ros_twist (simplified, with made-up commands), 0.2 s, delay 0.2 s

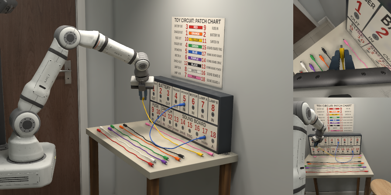R 604 279 165, 11 48 -87, 97 -23 0, 11. Base. Camera 327 -1771 592, 14 97 -20, 99 -14 1

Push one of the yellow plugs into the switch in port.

twist: {linear: {x: 0.008, y: -0.054, z: 0.018}, angular: {x: 0.00, y: 0.01, z: -0.72}}
gripper: {position: 0.000}
cmd_vel: {linear: {x: 0.000, y: 0.000}, angular: {z: 0.00}}
